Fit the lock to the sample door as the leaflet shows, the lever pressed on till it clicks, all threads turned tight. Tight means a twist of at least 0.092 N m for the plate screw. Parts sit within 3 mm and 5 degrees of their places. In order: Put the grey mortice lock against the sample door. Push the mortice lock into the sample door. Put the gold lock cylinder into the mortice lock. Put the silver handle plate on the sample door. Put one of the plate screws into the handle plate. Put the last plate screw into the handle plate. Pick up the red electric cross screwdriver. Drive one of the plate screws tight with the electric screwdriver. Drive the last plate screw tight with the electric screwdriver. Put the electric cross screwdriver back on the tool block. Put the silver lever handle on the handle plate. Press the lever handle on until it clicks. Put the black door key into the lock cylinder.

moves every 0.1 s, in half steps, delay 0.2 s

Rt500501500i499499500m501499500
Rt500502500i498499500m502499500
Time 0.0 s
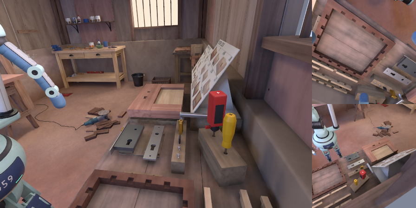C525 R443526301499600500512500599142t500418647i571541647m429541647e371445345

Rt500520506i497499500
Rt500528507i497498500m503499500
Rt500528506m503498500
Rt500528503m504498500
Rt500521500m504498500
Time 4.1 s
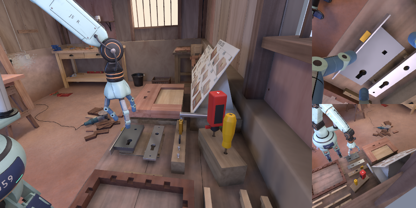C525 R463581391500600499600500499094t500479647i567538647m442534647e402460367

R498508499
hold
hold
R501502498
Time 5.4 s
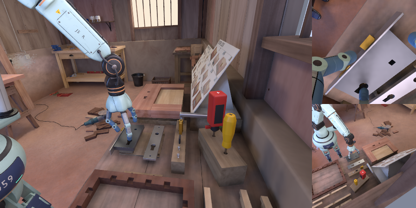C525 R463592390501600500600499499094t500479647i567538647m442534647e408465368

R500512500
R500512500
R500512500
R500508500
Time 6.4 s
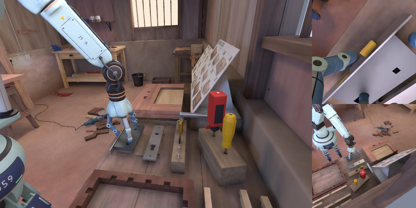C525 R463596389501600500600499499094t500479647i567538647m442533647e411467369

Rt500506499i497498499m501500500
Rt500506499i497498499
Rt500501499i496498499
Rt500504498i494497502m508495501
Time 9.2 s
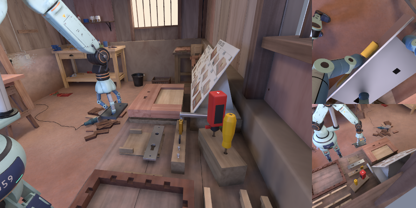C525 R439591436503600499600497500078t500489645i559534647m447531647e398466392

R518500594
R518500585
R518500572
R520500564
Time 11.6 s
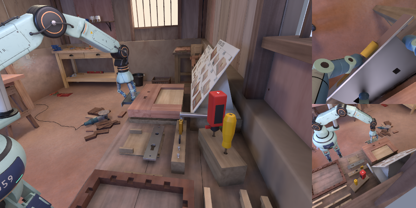C525 R455592477505600501600495506078t500488646i559534647m447531647e405492413

R508498501500506500500
R510498502500506500500
R511496500
R511498500501502498500
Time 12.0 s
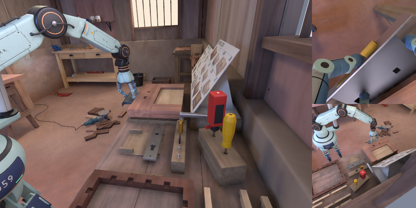C525 R456592477504600501600495504078t500488646i559533647m447531647e406493414

R508498501501502498500
hold
hold
hold
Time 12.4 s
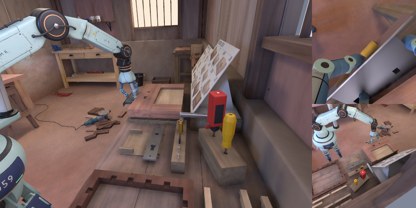C525 R458592478504600501600496502078t500488646i559534647m447530647e407495414

Rt500492499i504502501m493504500
Rt500488502m492505499
Rt500482504i504502500m491505498
Rt500481505i506504499m490506498
R501502498t500482503i502502499m492506498
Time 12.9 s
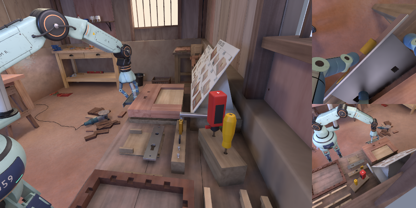C525 R458592478505600501600495502089t500480647i562535648m442532647e407495414

Rt500485500m495505499
Rt500487499i499499500m498505500
Rt500487498i499499500m500504500
Rt500486498m502503500
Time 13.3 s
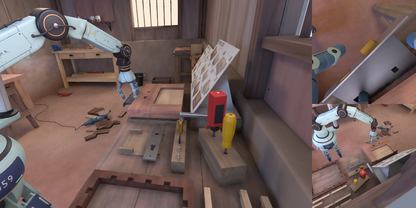C525 R458592478505600501600495502108t500459650i564537647m439534646e406494414

Rt500485498m504503500
Rm504502499
Rt500494499m504502499
Rm503501499
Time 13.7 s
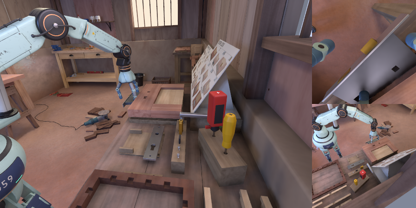C525 R458592478505600501600495501115t500444648i564536647m442534647e406494414

R502500501500500500500m500501499
R502496501499502497500m497502500
R501492503499504493500m495502500
R501488503498506488500m495501501
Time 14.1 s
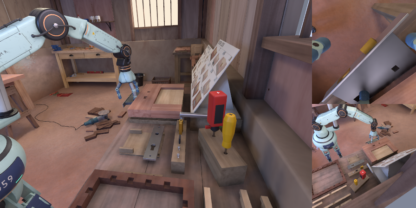C525 R458592478505600501600495500117t500438647i564536647m445533646e406494414

R503484503499510482500m495500501
R503480503500512478500m497501501
R505480504498514478500m500501500
R505484504498514478500t500499500i501501500m503500500
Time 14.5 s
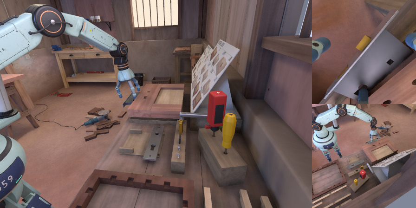C525 R459590478514599499599486496120t500438647i564536647m440533647e404492414

R503490503497508486500
hold
R500500500501500498500t500499499m501500499
hold
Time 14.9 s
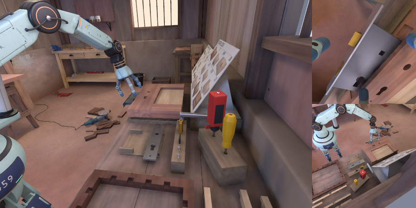C525 R461586479528596496595472487121t500438647i564537647m441534647e400488415

hold
R512502492498502499500t500491500i501501499m493504500
R526504483499502497500t500485501i505503499m488507500
R534504479500502496500
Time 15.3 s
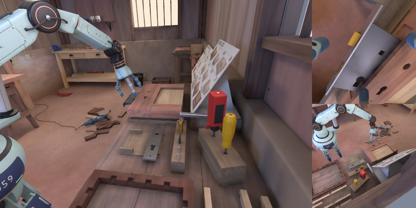C525 R461586479529596497595471487121t500437646i565537647m442534646e400488415

R535502477500504494500t500491500
R530502480500504496500t500496499
R526502484500502496500
R520502487
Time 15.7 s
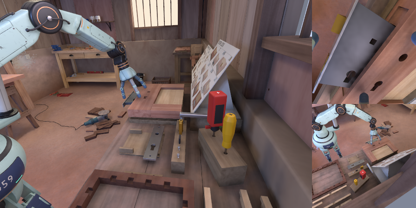C525 R468587474532595495593468485142t500421647i570540646m430540646e403489413

R515502489499502497500t500499500
R513498494
R512498498
R509496499
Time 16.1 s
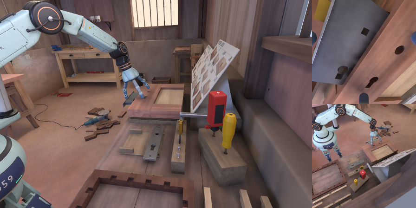C525 R472587471534594494593466484142t500419646i570540646m430541646e404489412

R507494499
R504494500t500503501
R504494500
R507494499t500505502
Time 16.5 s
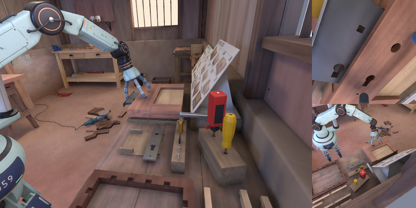C525 R474586471534594494593466484142t500416645i570540646m430541646e405490412

R510496497t500505502
R510498497t500505502
R510498497t500505502
Rt500506502
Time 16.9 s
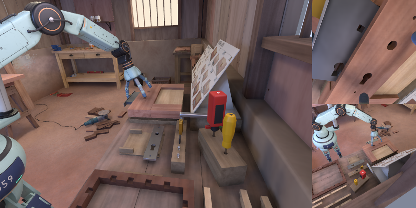C525 R475585471534594494593466484142t500417646i570540646m430541646e405490412

R504500500
hold
hold
R507500499
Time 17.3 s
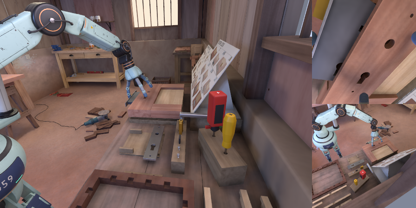C525 R476585470534594494593466484142t500420647i570540646m430541646e406491411

R516500498
R521500496t500502501
R523500496
R523500496
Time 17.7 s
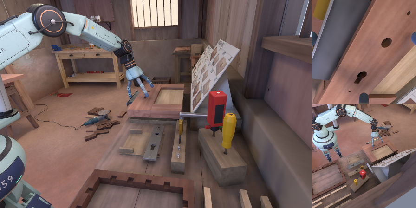C525 R478585470534594494593466484142t500420647i570540646m430541646e407491411

R526500495
R523500496
R520502497t500502500
R519500497
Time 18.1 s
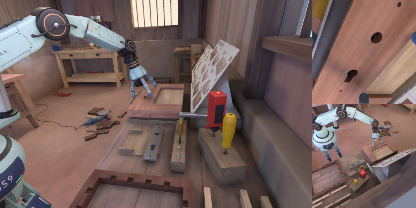C525 R484585469533594494593466484142t500420647i570540646m430541646e409494411

R516500498
R513500499t500502501
R510500497
R507500499
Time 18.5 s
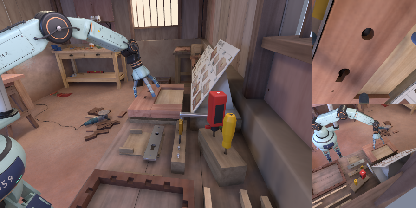C525 R487585469534594494593466484142t500419646i570540646m430541646e411497411

R504500500
R504500500
hold
Rt500504501
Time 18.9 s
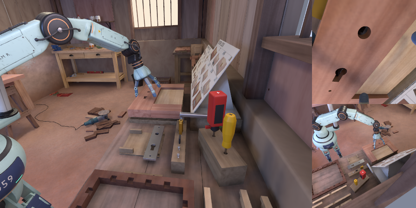C525 R488585468534594494593466484142t500418646i570540646m430541646e411498411

hold
R498498499t500503501i494496500m506497500
R485488500500498500500t500502501i489493500m511494500
R470474499t500501501i489494500m510494500
R467456480499494508500i489494500m510494500
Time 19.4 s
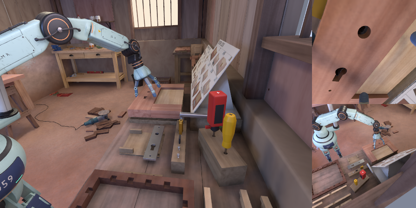C525 R488584468534594494593466484141t500418646i567538646m433539647e411498411

R471446458498490514500i489494500m510494500
R481458430498490514500i489494500m510494500
R486474406499490513500i489494500m510494500
R488488396501494509500i489494500m510494500
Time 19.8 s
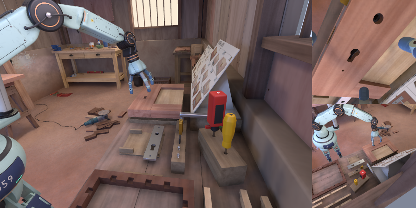C525 R481575462528596496595472489120t500419647i553530646m446531647e408487406

R489496392500496506500i489494500m510494500
R489498392500496506500i490494500m510494500
R489498392500494506500i490494500m510494500
R489498392500494506500i490494500m510494500
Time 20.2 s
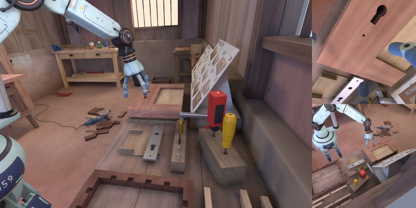C525 R479573442523597497597477494104t500419647i542524646m456525647e406473392

R490498395498496506500i490494500m511494500
R489500394498496506500i490494500m511494500
R489500394500496506500t500503500i499500500m505498500
R491498393500496506500t500519501i491495497m509495497
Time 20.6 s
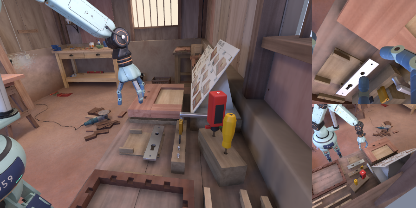C525 R476572416519598498598481498084t500419647i529517647m469518647e403464379

R491498393498496506500t500513500i497498500m504498500
R491498393498496506500t500520499m503498500
R489500394498496506500t500517498
R489500394500496506500t500517499
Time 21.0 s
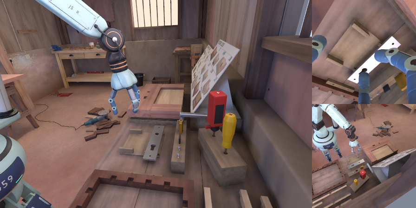C525 R473572392515599499599485502063t500434648i522513646m477513646e400458367

R490498395500496506500t500513499
R490498395498494506500t500512500
R490498395498494506500t500512500
R489500394498496506500t500512500
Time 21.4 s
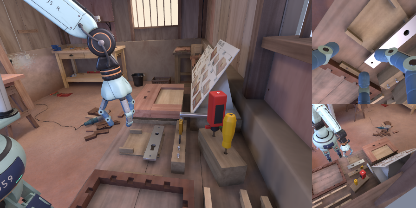C525 R471572369511599500599489505051t500453646i523513646m477513646e397455358

R489500392498496506500t500512500
R490500395498496506500t500512500
R490498395500496506500t500509498i487492495m513492495
R491498399500496506500t500503500i499500500m501500500
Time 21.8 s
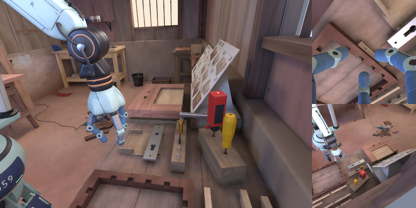C525 R468572348508600500599492509042t500466646i523513647m477513646e396454350

R492500406498496506500t500508497i490495496m510494496
R490500416499496504500t500500501i506504502m494503502
R492498428499496504500m495503502
R494500439
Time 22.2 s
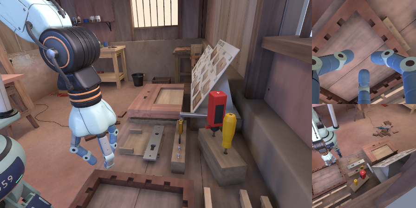C525 R466571326503600501599497512028t500474645i517510645m483510645e397456343

R496500447497498503500
R497500458
R497500471499498502500
R498500484
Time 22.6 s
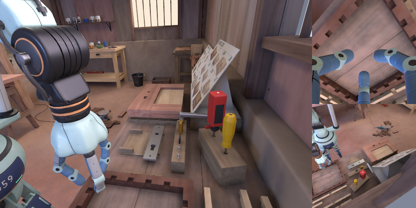C525 R464571311501600500599499515035t500474646i522513646m478513647e398457337

R500500496
hold
hold
B501501501
